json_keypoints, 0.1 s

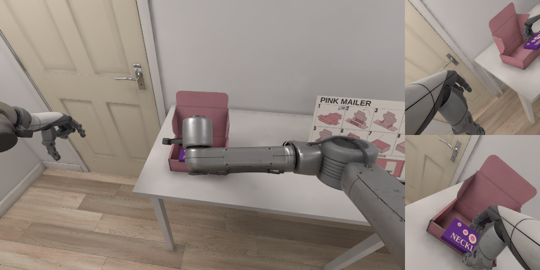R 602 95 119, 0 0 -100, 100 5 0, 50, tips 13 15 134, 25 81 135, 7 82 135, -10 82 132. L 504 481 216, 3 0 -100, -99 14 -3, 58, tips 10 0 134, 16 -102 135, 7 -47 80, -11 -44 71. Base. Camera 137 14 644, 73 10 -67, 13 -99 0
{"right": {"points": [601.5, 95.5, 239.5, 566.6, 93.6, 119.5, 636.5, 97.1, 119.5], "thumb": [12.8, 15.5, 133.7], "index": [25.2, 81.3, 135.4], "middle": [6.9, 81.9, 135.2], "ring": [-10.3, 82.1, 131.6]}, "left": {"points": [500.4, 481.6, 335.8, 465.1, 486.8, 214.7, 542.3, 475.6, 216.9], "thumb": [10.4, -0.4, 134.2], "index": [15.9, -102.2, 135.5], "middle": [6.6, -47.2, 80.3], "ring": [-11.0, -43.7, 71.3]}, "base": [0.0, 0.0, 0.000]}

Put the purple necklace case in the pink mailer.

{"right": {"points": [638.4, 95.7, 230.6, 610.8, 94.3, 110.6, 666.0, 96.7, 110.6], "thumb": [8.8, 29.5, 131.7], "index": [24.8, 73.4, 134.2], "middle": [6.7, 78.6, 134.6], "ring": [-10.2, 80.2, 131.4]}, "left": {"points": [500.7, 481.6, 335.7, 465.3, 486.9, 214.7, 542.6, 475.7, 216.8], "thumb": [10.2, -0.5, 134.2], "index": [16.0, -102.2, 135.5], "middle": [6.6, -47.2, 79.8], "ring": [-11.0, -43.7, 71.4]}, "base": [-0.1, 0.1, 0.000]}
